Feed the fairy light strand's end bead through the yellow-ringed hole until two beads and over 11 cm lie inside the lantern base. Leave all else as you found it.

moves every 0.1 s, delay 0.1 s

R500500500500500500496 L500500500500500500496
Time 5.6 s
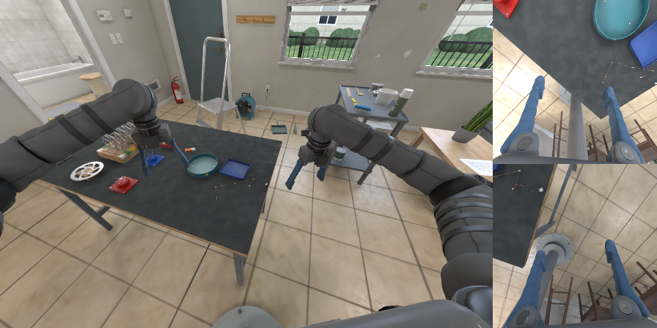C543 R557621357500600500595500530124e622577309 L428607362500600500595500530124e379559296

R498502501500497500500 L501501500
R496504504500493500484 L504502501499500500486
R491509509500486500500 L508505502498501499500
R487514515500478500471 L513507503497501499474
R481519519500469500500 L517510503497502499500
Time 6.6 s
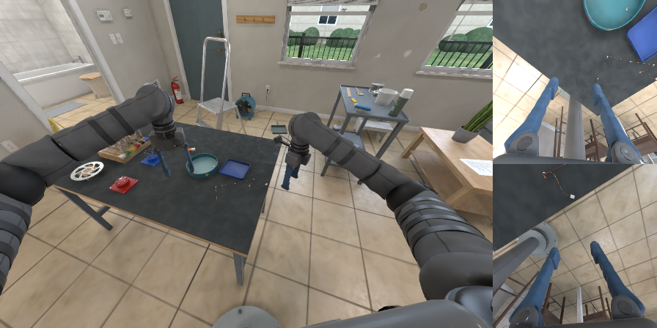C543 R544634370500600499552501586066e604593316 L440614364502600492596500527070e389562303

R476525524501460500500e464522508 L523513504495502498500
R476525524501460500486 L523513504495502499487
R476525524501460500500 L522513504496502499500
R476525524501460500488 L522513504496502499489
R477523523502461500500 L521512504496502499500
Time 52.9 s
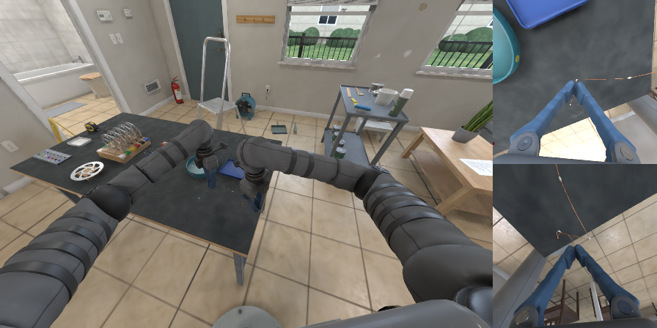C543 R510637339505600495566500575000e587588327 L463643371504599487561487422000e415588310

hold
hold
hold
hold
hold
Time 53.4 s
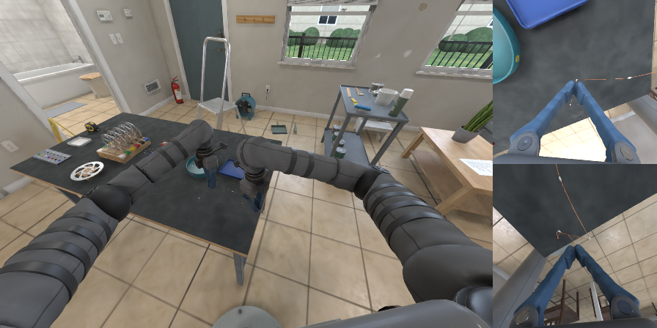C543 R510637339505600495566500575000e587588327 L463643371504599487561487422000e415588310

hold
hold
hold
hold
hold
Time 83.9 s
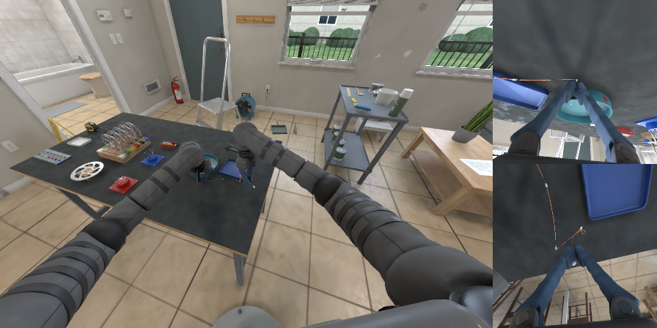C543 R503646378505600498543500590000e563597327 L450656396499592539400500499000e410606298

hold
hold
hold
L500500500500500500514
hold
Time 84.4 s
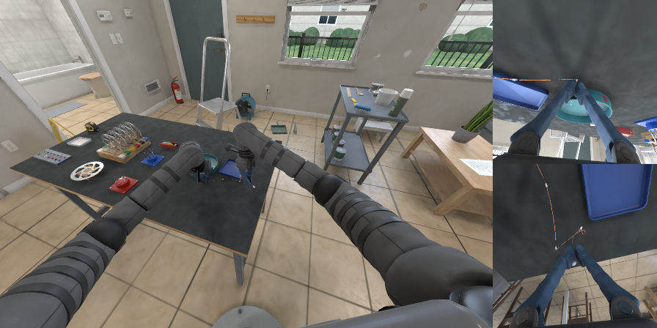C543 R503646378505600498543500590000e563597327 L450656396499592539400500499000e410606298

hold
hold
hold
hold
L500498500
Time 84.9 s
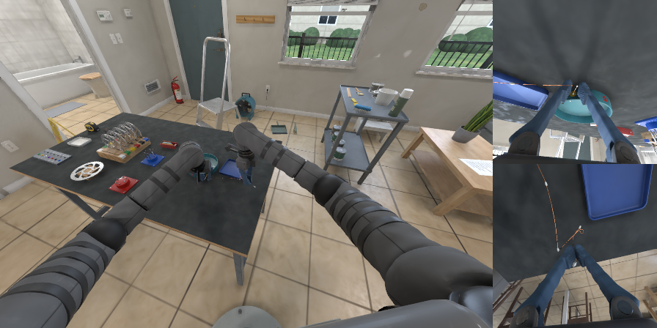C543 R503646378505600498543500590000e563597327 L450656396499592539400500499014e410606298

L500494500
L500487500
L501479499499499500500
L502474498498496499500
L504477497496488498500
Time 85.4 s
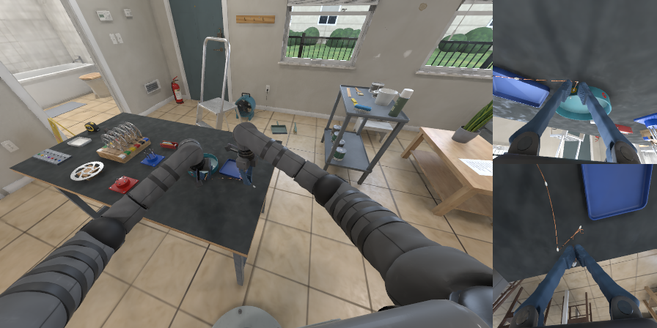C543 R503646378505600498543500590000e563597327 L450651395499592539400500498014e409604299

L507483496494478496503e520493512
L510491495492469494500
L512495495492464493504
L513497494492461492500
L513498494493460491506
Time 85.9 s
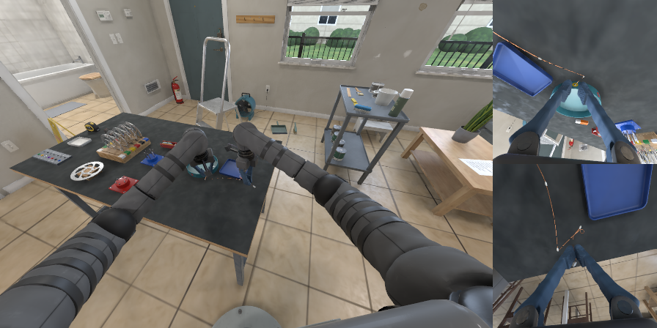C543 R503646378505600498543500590000e563597327 L453645394494596529408506460017e419601304

L514497494494460490500
L514497495496460489500
L514497495497460489500
L514497495499460488503
L514497495500459488500
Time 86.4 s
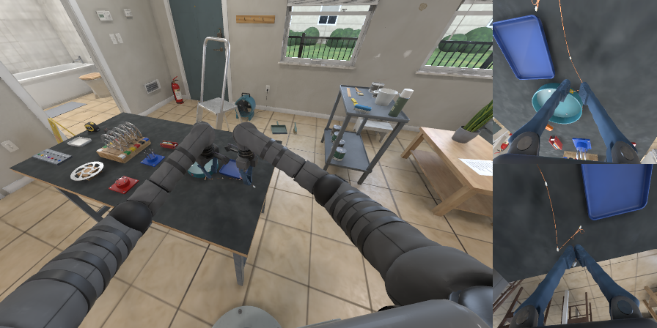C543 R503646378505600498543500590000e563597327 L460644391496598518449513415023e427600307

L513497496501461489500
L511497497502468491500
L508499498502477494500
L504499499501487496500
hold
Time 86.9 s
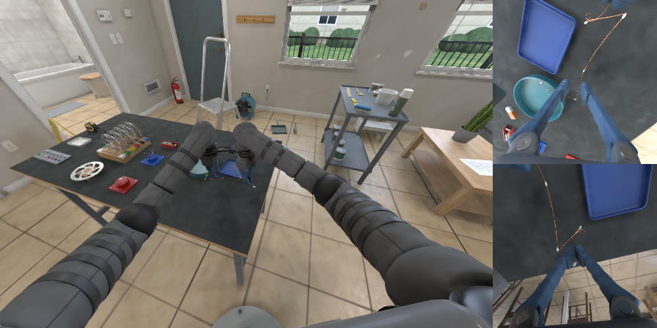C543 R503646378505600498543500590000e563597327 L464643390501598519497519402023e429603305

hold
hold
hold
hold
hold
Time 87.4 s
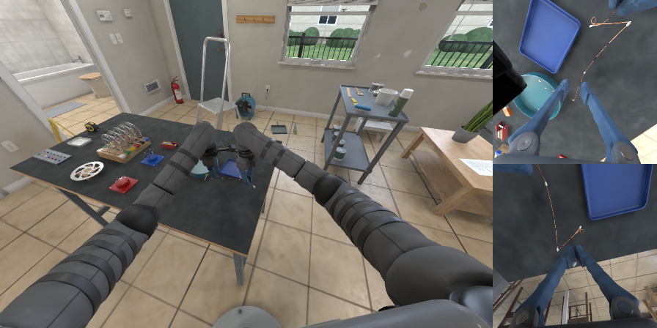C543 R503646378505600498543500590000e563597327 L465643390501598519500519402023e429603305

hold
hold
hold
hold
hold
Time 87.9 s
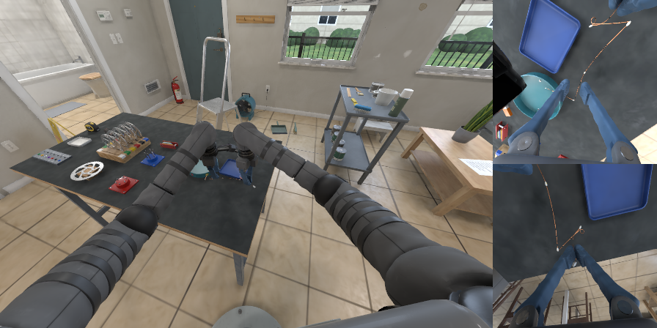C543 R503646378505600498543500590000e563597327 L465643390501598519499519402023e429603305

hold
hold
hold
hold
hold
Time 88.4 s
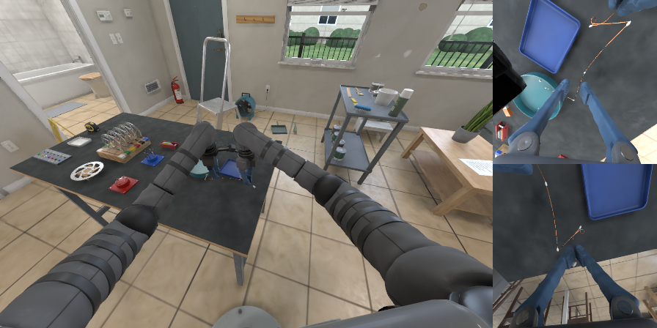C543 R503646378505600498543500590000e563597327 L465643390501598519499519402023e429603305

hold
hold
hold
hold
hold
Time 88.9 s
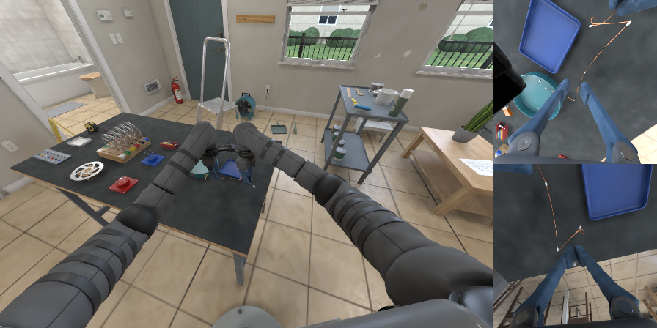C543 R503646378505600498543500590000e563597327 L465643390501598519499519402023e429603305

hold
hold
hold
hold
hold
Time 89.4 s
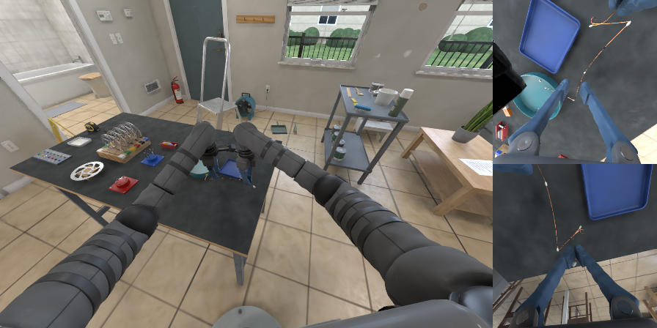C543 R503646378505600498543500590000e563597327 L465643390501598519499519402023e429603305

hold
hold
hold
hold
hold
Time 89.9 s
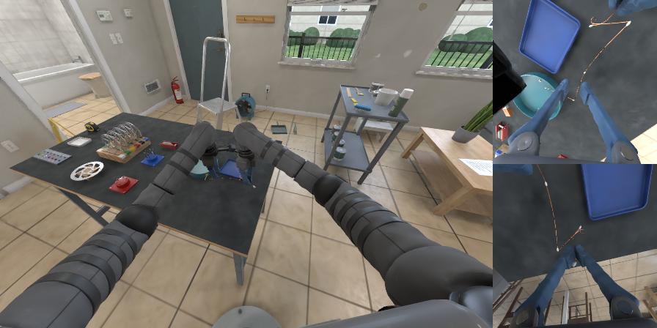C543 R503646378505600498543500590000e563597327 L465643390501598519499519402023e429603305

hold
hold
hold
hold
hold
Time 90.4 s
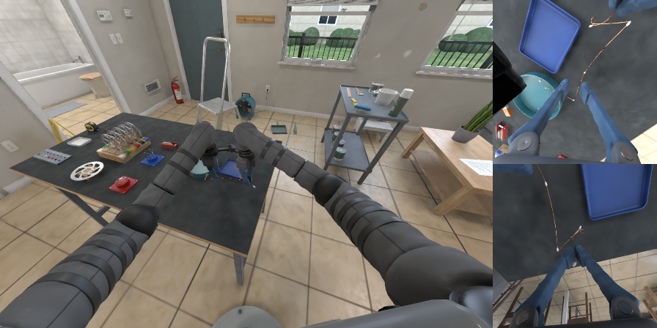C543 R503646378505600498543500590000e563597327 L465643390501598519499519402023e429603305

hold
hold
hold
hold
hold
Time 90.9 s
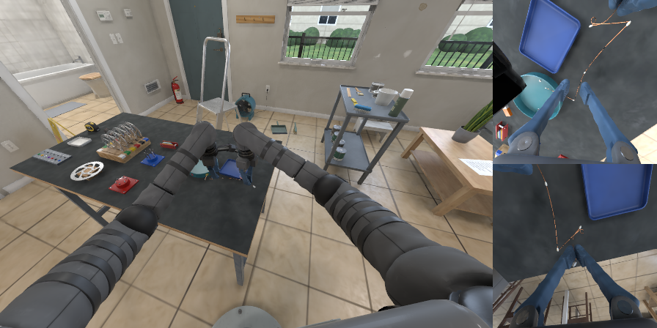C543 R503646378505600498543500590000e563597327 L465643390501598519499519402023e429603305

hold
hold
hold
hold
L501504498501502503492
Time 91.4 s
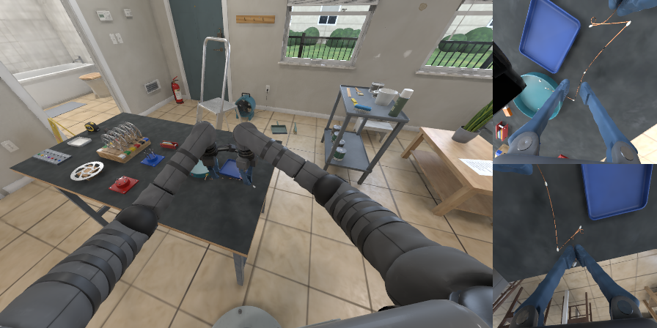C543 R503646378505600498543500590000e563597327 L465643390501598519499519402023e429603305

L501509496501505505491
L500515495501507506500
L499517496500506506500
L499516498500504504500
L500511500
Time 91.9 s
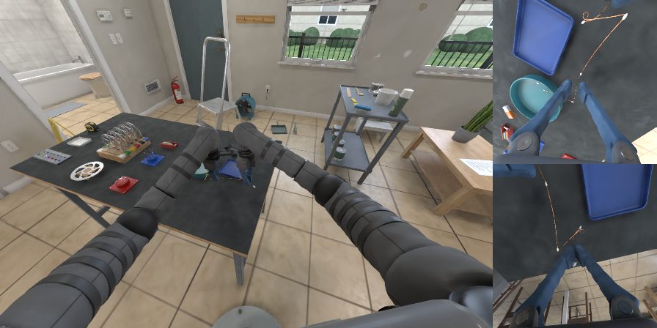C543 R503646378505600498543500590000e563597327 L464648388496598520491519402014e429605304

L500506501
hold
hold
L500500500500500500486
hold
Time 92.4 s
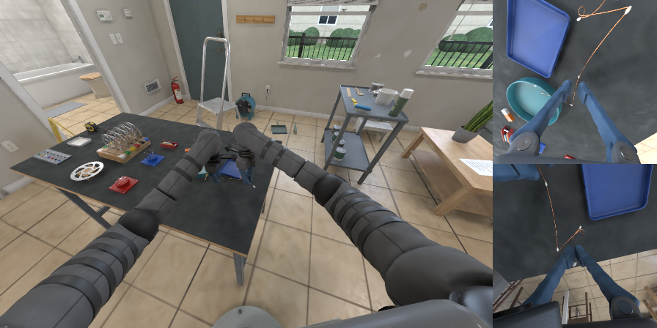C543 R503646378505600498543500590000e563597327 L465650388495598520490519402014e429605304

hold
hold
hold
hold
hold
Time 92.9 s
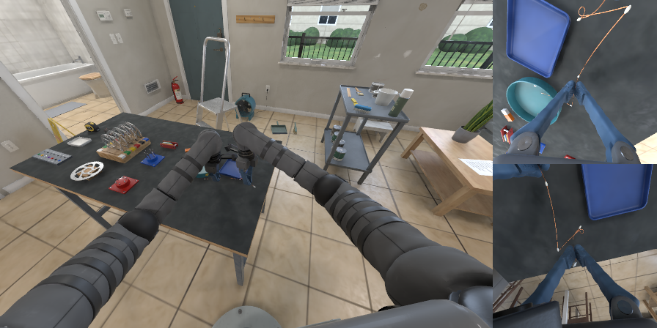C543 R503646378505600498543500590000e563597327 L465650388495598520490519402000e429605304

R500501502 L500501502
R499502504500500501500 L500502504500500501500
R499503507501500502500 L500504508501500502500
R500504509501499503500 L501506510501499503500
R500504511502499504500 L501507512501499504500
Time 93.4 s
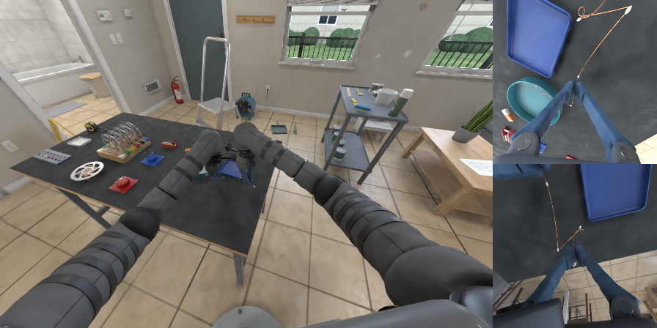C543 R503647380504600498543500590000e562597327 L465651390494598520490520402000e431604305

R500504511502499504500 L501508513501499504500
R500504511503499504500 L500507514501500504500
R500504511502499504500 L500507513501500503500
R500504510502499504500 L500505510501499503500
R499503507 L500504508
